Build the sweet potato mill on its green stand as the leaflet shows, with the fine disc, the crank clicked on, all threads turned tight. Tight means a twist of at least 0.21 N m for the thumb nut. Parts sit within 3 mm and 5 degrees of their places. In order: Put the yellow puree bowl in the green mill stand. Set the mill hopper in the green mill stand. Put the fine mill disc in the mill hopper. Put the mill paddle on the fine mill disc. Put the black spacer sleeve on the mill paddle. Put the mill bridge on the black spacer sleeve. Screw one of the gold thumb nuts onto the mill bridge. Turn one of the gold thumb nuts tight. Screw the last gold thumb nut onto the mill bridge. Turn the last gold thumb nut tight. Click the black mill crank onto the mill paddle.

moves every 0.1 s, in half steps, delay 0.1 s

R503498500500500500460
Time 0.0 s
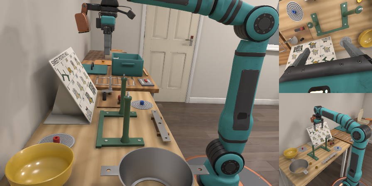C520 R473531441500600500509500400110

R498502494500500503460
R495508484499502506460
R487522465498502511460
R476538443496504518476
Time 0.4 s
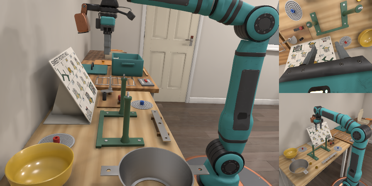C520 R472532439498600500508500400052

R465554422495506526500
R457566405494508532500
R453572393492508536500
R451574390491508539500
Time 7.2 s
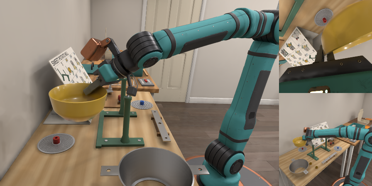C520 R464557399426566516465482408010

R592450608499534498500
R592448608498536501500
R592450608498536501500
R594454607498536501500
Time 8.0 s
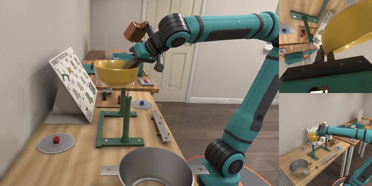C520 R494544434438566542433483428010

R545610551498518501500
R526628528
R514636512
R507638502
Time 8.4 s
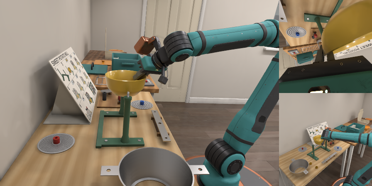C520 R502560444443566549425482436010

R504634499
R502626499
R503604500
R503574500
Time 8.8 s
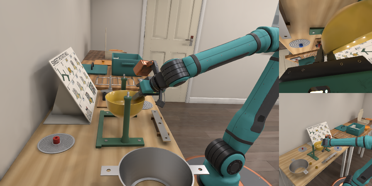C520 R503582445443566549424483437010

R504544499
R504520499
R502506499
hold
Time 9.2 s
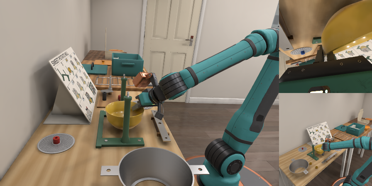C520 R503593445443566549425483437010

hold
hold
hold
R502496499500500503500
R502498499
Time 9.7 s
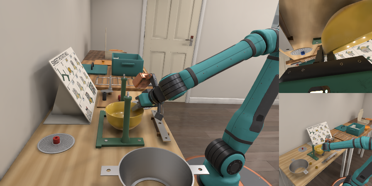C520 R503593445444566549425483437010

R502500499
R500504497500500503500
R500512497
R499518496
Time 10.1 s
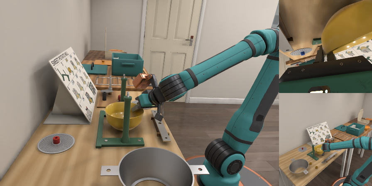C520 R503594445443566549425482437010

R500518497500500503500
R500514497
hold
hold
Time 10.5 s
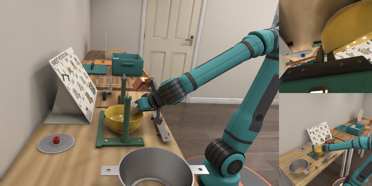C520 R502597444442565549425481437010

R502500499
hold
hold
R502502499500500500517
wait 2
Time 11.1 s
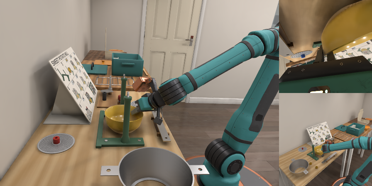C520 R502597444443565549425481437018

hold
R501494502
R501484502
R503468500
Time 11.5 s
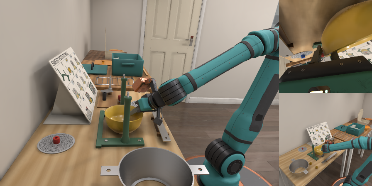C520 R502597444443566549425481437027

R503438500
R502410499
R502384496500498500500
R500370490500494500500
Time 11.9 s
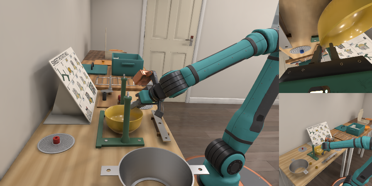C520 R502587444443566549425481437027

R499364476500488500500
R496366458500478500511
R495380429497464500500
R492398404497448500500
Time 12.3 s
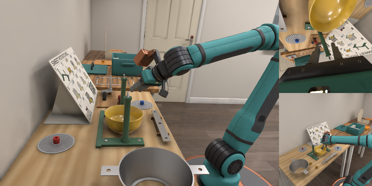C520 R502566440439566544430481431038

R491426380494436499500
R489450364494428499500
R489470354494424499500
R491478350493422500500
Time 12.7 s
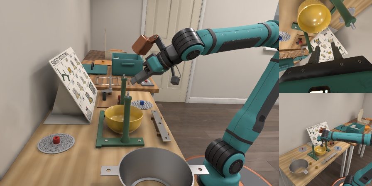C520 R500554420429567519457481412038

R494484350492422499500
R496484349492422499500
R496484349492422499500
R499486350492420499500
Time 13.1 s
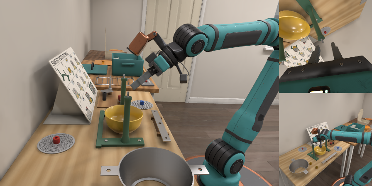C520 R499551396429568486498478403038

R500490351492420499500
R501494353492422499500
R502518357492424499500
R503546369492430499500
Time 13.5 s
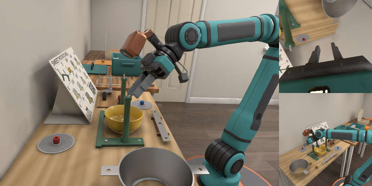C520 R499550372443568455539475412038

R503582393493442498500
R505608422494458499500
R503620453496474498500
R504618475497486500500
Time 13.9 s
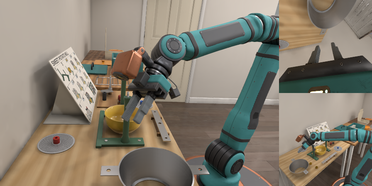C520 R500562355460567438564472429038

R503592490
R503564498
R504534502
R501516502
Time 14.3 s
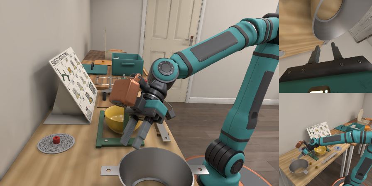C520 R500577353463567435567471432038

R501506502
hold
hold
hold
R501508502
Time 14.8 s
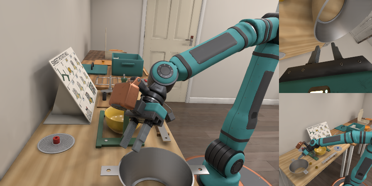C520 R500579353463567435567471432038

R501520502
R501536502
R501548502
R501556502
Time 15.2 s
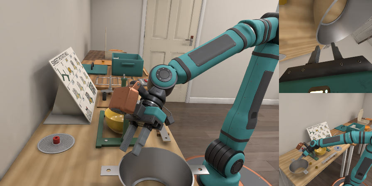C520 R500583353463567435567471432038

R501556502
R501546502
R501534502
R501520502
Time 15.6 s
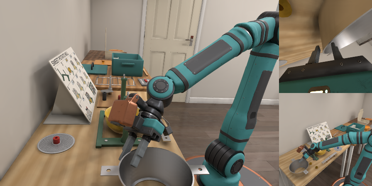C520 R500592353463567435567471432038

R501510502500498500500
hold
hold
hold
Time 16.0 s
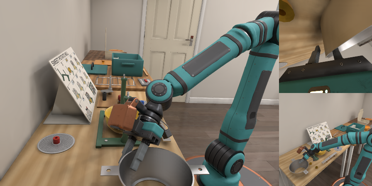C520 R500594353464567435568471432038

hold
R503498500500500500463
hold
hold
hold
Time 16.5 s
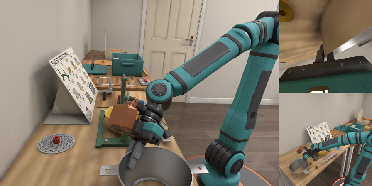C520 R500594353464567435568471432008

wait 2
R500490500
R500478500
R500452500
R503420500
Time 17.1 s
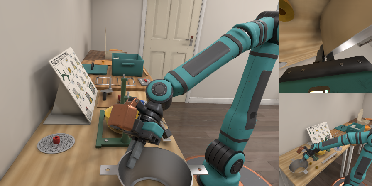C520 R500593353463567436568472432008

R504388502496502498500
R504366502
R504354505496504498500
R501352512497506500500
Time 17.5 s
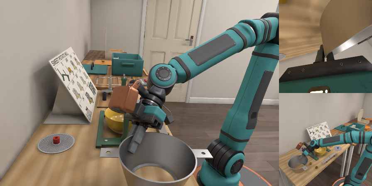C520 R500578353463567435567471432008

R500356527497514500500
R501362549498524501500
R503378575498536501500
R503398602498550501500
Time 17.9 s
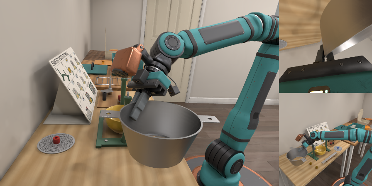C520 R500555357459567438563471428008

R502424625497560500500
R503450642499568498500
R503468652499572498500
R503478656500574500500
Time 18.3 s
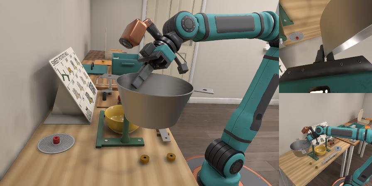C520 R500541375442566452538470412008

R504480658500574500500
R507480658500574500500
R510480659500574500500
R510482659500576500500
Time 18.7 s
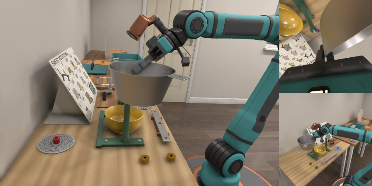C520 R500538401428567480499471404008

R511486661500576500500
R513492659500574500500
R515512648500570500500
R514546631500562500500
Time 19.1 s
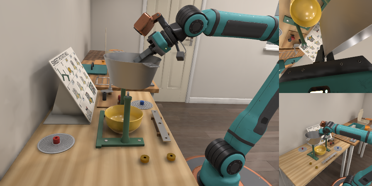C520 R501536427427567512460471413008

R511580599500548500500
R507604564500530500500
R505600534500516500500
R503580515
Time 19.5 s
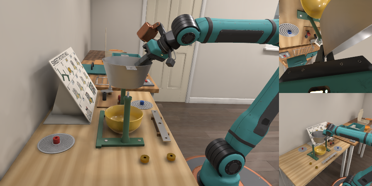C520 R502546445433567533436471429008

R504552505
R503526500
hold
R502502499
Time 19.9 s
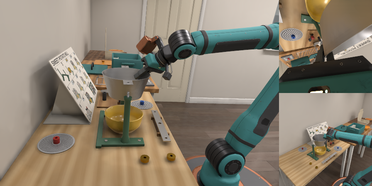C520 R502557447435567535434472431008

hold
hold
R502496499498500504500
hold
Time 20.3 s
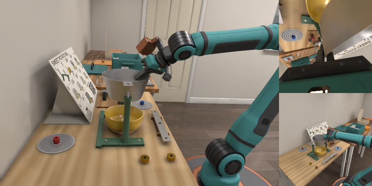C520 R502557447435567535434472431008

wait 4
R502498499
hold
hold
R500502497
R500508497498498501500
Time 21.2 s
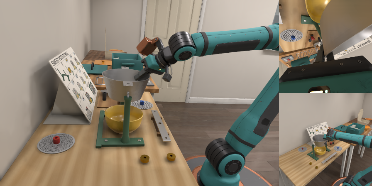C520 R502558447434566535434471431008

R500518497
R500526497497498502500
R500530497497498502500
R500532497
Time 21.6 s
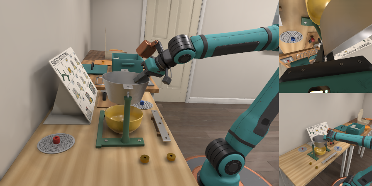C520 R502561447434567534435470430008

R500532497498498501500
R502532499
R503526500
R502518499
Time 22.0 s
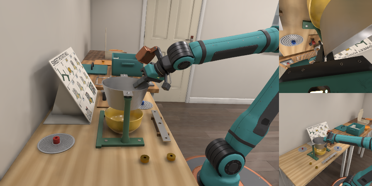C520 R502567446433567533435470430008

R502510499
hold
hold
hold
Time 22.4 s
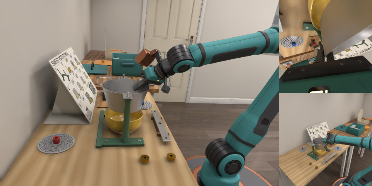C520 R502569446433566533435470430008

R503500500499500498518
hold
hold
R500500500500500500500
R500492500
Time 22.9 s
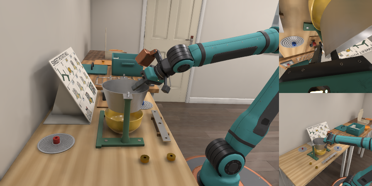C520 R502569446434567533435470430026

R500480500
R502454499
R502422499
R492396493499502498520
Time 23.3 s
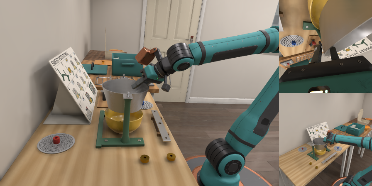C520 R502567446434567533435470430026

R478382484498504494500
R453396463495506489500
R426430443491508482500
R405470428489510478500
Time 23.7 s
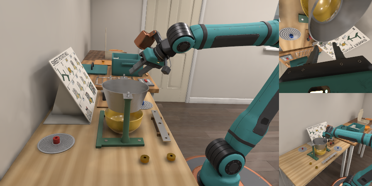C520 R499549444436569534433471431046

R394504419487512475500
R391524416488512474500
R391532416488514474500
R393534415488514474500
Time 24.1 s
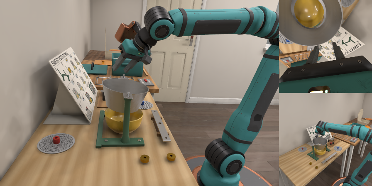C520 R483547432448579532425477438046

R394534417487514475500
R394536417487512475500
R394534417487512475500
R395538418487512475500
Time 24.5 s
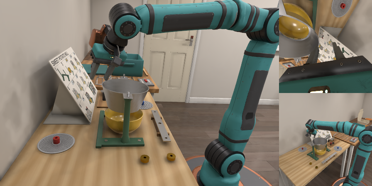C520 R465553418463588530418485445046

R398546419487512475500
R404560424488512477500
R412578431489510478500
R427598442491508482500
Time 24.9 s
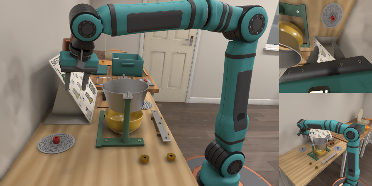C520 R448561404479594526413493452046

R444614454492508486500
R462624468495506489500
R477622482
R488606491
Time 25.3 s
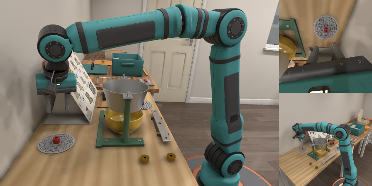C520 R437578395489597523410500456046

R496576498
R500546500
R501524502
hold
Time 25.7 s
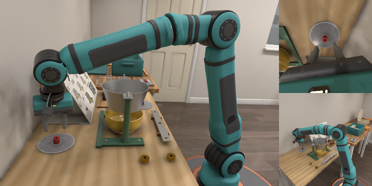C520 R436593394490597522410501457046

hold
hold
hold
hold
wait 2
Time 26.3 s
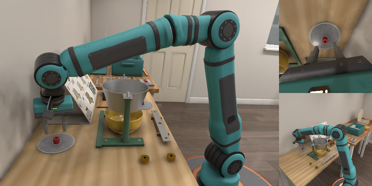C520 R436595394490597522410501457046

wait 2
R502506503498500501500
R502518503
R502534503
R501544502
R501544502
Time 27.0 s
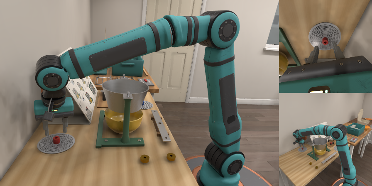C520 R436598394490597522410500457046

R501536502
R501522502
hold
hold
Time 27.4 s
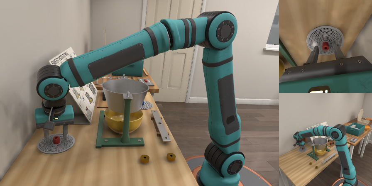C520 R436604394490597522410500457046

R503500500
hold
hold
hold
